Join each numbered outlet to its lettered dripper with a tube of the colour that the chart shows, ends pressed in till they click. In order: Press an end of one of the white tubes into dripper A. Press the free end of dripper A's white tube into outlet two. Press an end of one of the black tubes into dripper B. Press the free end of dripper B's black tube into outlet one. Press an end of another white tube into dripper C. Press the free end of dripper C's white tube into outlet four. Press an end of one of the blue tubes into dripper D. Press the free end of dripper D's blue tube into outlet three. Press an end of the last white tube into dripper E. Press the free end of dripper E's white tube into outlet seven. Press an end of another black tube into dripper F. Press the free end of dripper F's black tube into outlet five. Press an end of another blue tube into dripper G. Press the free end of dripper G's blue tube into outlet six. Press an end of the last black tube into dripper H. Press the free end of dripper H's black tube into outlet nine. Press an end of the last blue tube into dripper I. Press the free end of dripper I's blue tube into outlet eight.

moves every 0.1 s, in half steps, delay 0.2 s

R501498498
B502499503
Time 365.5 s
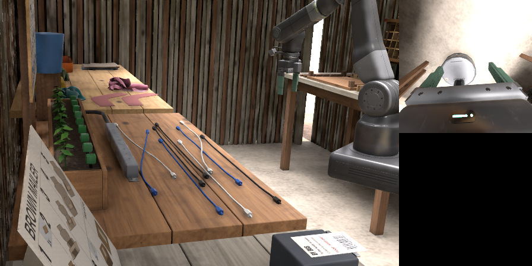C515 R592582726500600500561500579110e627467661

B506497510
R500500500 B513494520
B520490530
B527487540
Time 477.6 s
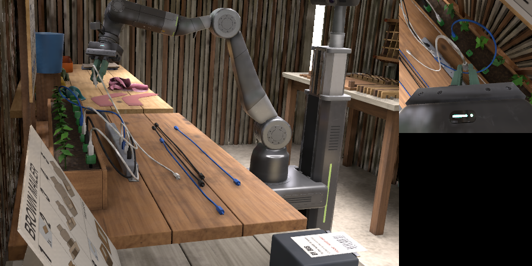C515 R415569632478581445407500537014e521516667

R474566461479514509500
R484558477
R493544489
R497530495
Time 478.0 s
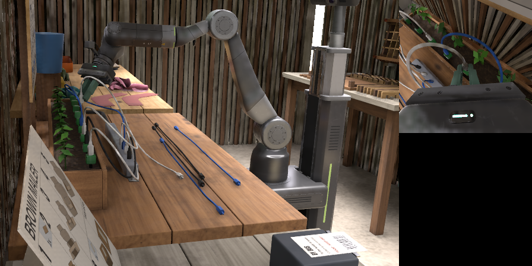C515 R409582623468570436411500545014e519517665

R500514500
hold
hold
R502498500
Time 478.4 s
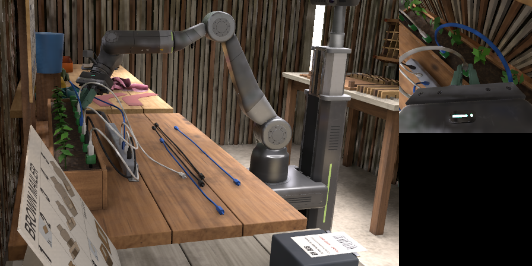C515 R408586622467570436411500546014e517518665

hold
hold
hold
hold
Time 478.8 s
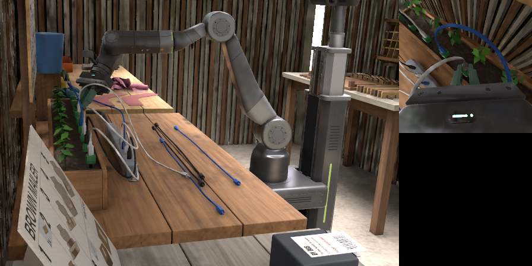C515 R408586622467570436411500546014e517518665

hold
hold
hold
hold
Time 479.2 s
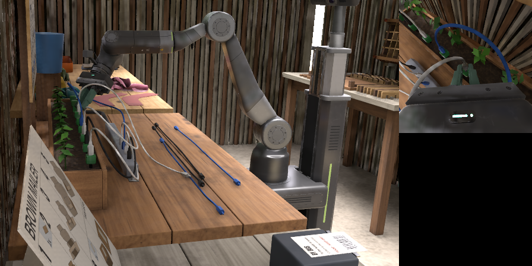C515 R408586622467570436411500546014e517518665

R502506501493500506500
R502512501486500509500
R502516501489500507500
R502516501
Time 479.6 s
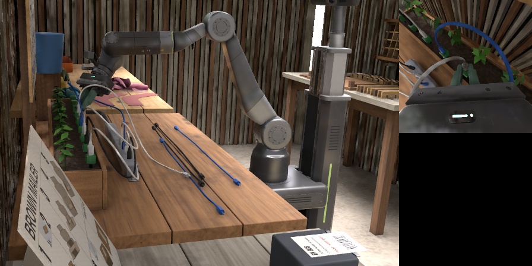C515 R408588622465564432411499546014e517518666

R502518500
R502524500
R501530498
R500528498
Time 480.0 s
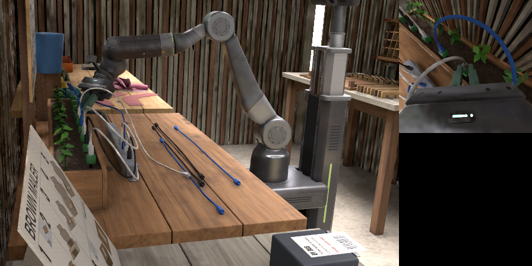C515 R408591623464563431411499546014e516518666

hold
R500518498501500498500
hold
hold
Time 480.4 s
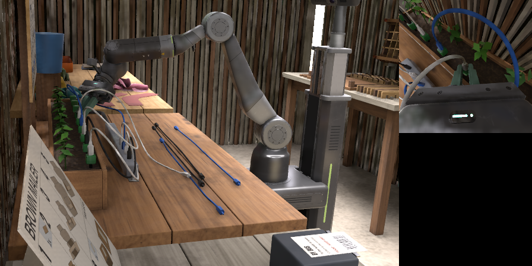C515 R408592623464563431411499546014e516519666

R500514498503500497515
R500510498503500497508
R501506498
R501504498501500498513
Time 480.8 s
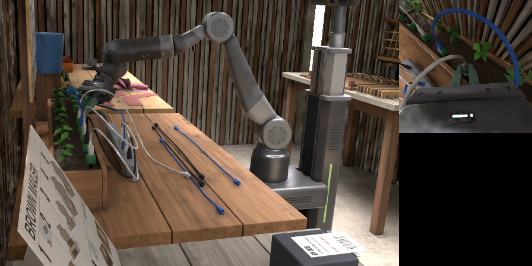C515 R408592623464563431411499546014e516519666

hold
hold
R502496500
R502494501
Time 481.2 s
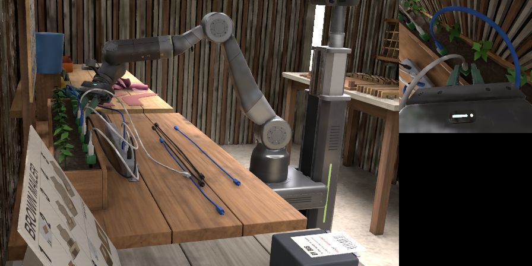C515 R408593622465564431411500546027e516519666

R509486512
R517474529
R523458544500494502500
R525448554500488502500
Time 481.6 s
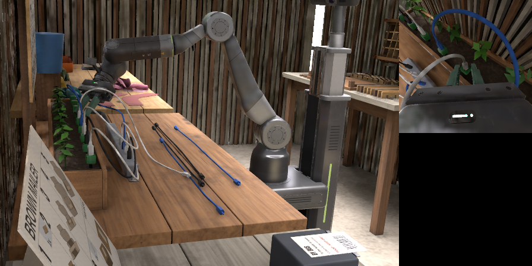C515 R409590625465564431411500546027e518518667

R525442562500482500500
R525436570500476498500
R522434577502474500500
R520434577502474500500
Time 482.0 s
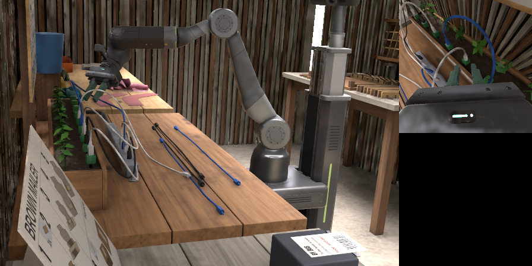C515 R415576640475564427405500532027e521515674

R519436572500482500500
R520442567500492498500
R532442558506504499500
R545448545514516497500
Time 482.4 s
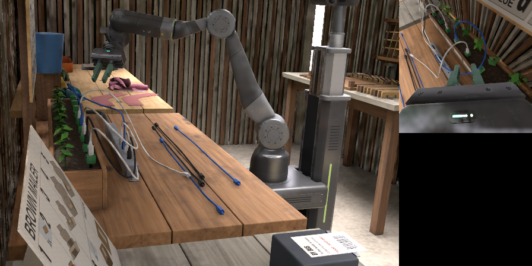C515 R418564654483564425402500522027e520516680

R563466516521528493500
R573486489526538490505
R584498472529546485500
R590504465533550482509
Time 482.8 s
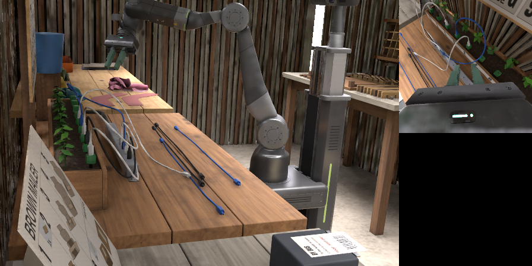C515 R430557659473575439408500540027e538508677

R593510460532550478500
R592514456531552474500
R589518451528552471500
R588522445524552470500
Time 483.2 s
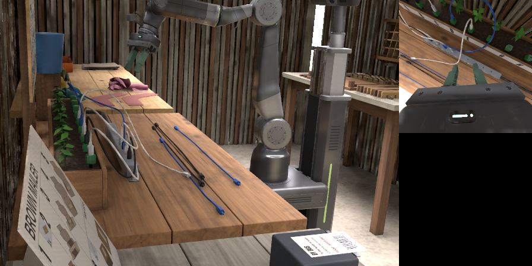C515 R450559650469590469430500571036e560503673

R585530441519552467500
R582534438517552465500
R577538435514552464500
R574544431509552461500
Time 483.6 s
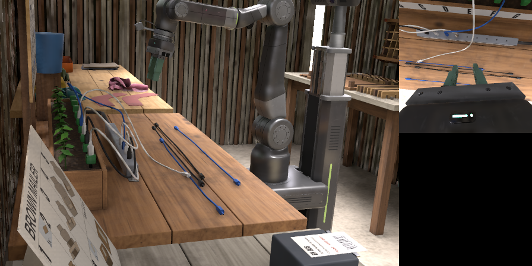C515 R468565638484599494462500592036e564503671

R569550426505552460500
R564552421503552458500
R558556421498552457500
R551560418492552459500
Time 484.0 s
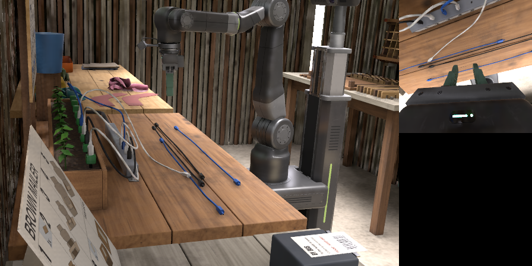C515 R484577620515599500504499600036e557504664

R543564418489554461500
R534566418485554462500
R525570420481552463500
R515574423479552464500
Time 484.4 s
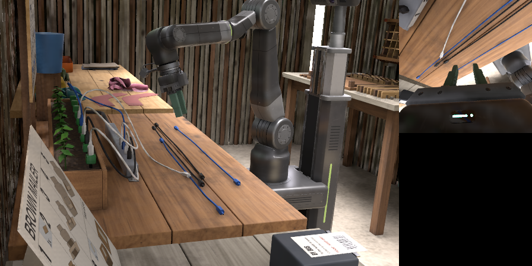C515 R492589605536592486537500593036e549507657

R504574429476550469500
R492570440475546473500
R486560456477540479500
R482548467482532484500
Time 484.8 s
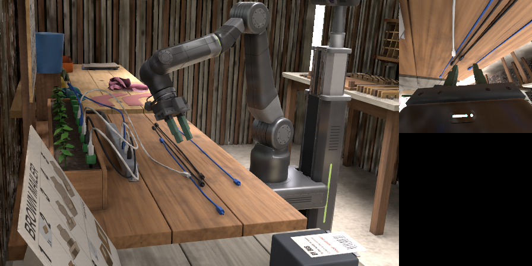C515 R494605590546579459567500574036e539511651

R485534479488520493500
R489524488
hold
R498502500
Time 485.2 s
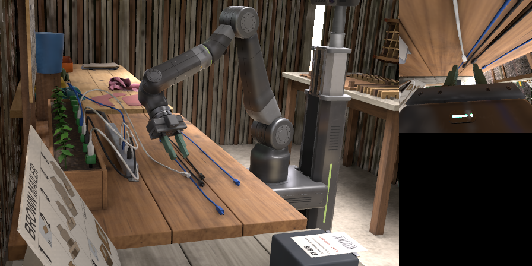C515 R491613585544571446578500563036e532514649

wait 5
R500498502
hold
hold
hold
R509502496498498499487
